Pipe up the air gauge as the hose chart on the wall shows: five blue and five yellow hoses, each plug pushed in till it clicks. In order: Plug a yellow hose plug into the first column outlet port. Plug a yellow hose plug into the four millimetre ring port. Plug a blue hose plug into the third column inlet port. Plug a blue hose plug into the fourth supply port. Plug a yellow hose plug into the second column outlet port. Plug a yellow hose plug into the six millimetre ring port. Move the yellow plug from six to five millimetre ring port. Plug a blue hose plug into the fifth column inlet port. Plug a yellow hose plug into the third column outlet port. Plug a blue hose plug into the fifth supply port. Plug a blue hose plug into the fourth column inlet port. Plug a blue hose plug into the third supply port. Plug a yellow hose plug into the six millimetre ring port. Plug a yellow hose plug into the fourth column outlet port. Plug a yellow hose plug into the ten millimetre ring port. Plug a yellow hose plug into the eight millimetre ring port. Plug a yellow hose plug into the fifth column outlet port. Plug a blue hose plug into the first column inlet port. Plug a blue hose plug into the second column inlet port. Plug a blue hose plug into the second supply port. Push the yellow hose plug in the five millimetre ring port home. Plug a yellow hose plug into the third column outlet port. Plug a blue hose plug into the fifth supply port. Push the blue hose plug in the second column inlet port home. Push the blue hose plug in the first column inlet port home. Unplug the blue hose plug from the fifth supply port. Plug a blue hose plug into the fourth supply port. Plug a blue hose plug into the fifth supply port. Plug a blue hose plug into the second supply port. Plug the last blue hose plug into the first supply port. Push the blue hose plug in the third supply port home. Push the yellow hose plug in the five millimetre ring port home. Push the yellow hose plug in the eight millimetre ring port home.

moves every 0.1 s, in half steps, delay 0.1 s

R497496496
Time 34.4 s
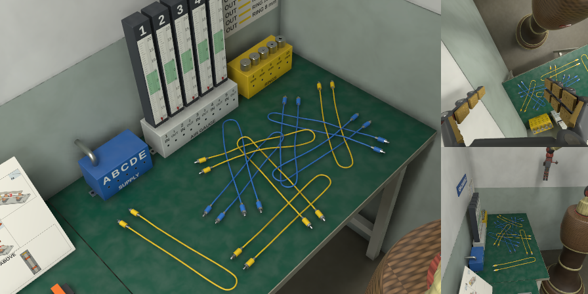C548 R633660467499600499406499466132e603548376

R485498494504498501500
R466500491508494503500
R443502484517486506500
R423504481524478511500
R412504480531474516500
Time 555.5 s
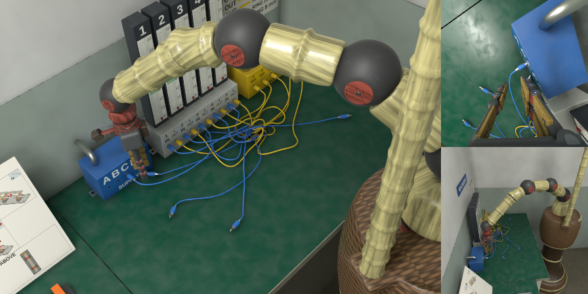C548 R428771483504600501472500596032e503640445

R505496477500494500500
R503494481500480500500
R501494494502466500500
R498496500502448500500
R498496502500434500500
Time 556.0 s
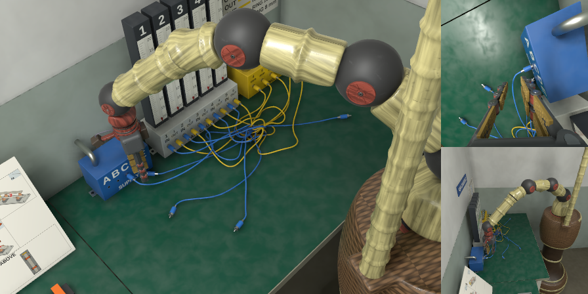C548 R428771480504600502458500591032e503639443

R498494500500428500500
R500494500500426500500
R500496500500424500500
R500496500500422500500
R498496500502424500500
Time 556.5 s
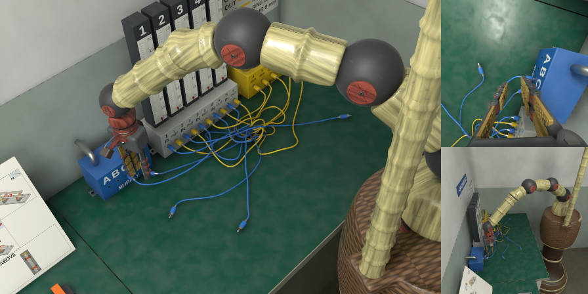C548 R427771480502600504411500545032e503638443

R498496500502424500500
R498496500500424500500
R500494502500424500500
R500494502500426500500
R500494502502432500500
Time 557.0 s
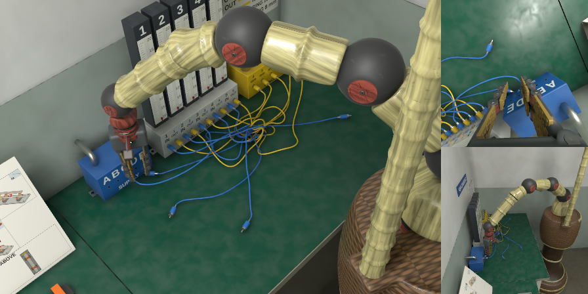C548 R426771481499600505403500475032e504637443

R498496502502444500500
R498496502500456500538
R491496509500474500500
R484496516500488502500
R490496512
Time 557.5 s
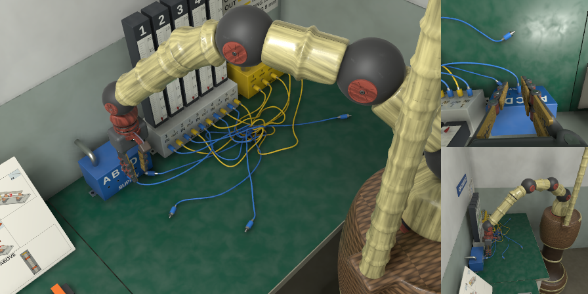C548 R424771482497600504425500433032e504638444

R500496502500498500500
hold
hold
hold
hold
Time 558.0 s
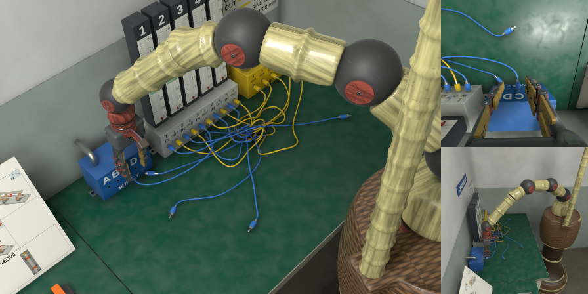C548 R423771484496600504427500432056e504640445

hold
hold
hold
hold
hold
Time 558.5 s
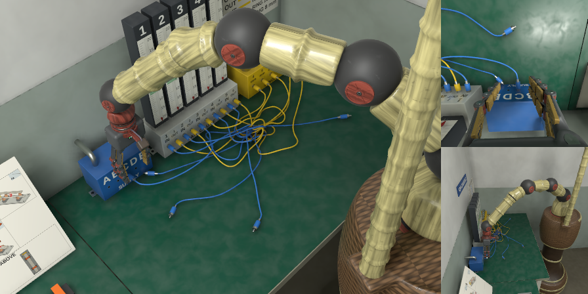C548 R423771484496600504427500432070e503640445

hold
R526496498
R548496499
R549494507500490500500
R536494513500476500462
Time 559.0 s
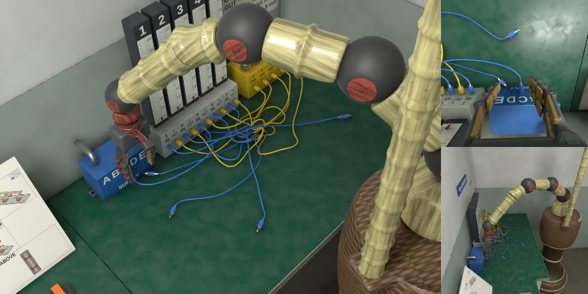C548 R427771484496600504427500432070e506636445

R524498515500454500500
R518498514500438498500
R516496512500432498500
R516496512500434500500
R518496516500448500500
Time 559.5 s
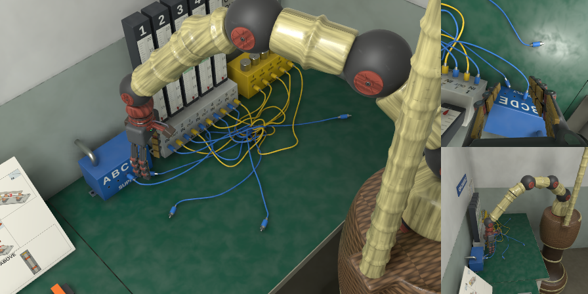C548 R434771488495600501464500407070e509634448

R515496520500464500500
R506496527500480500500
R497496533
R495496525
hold
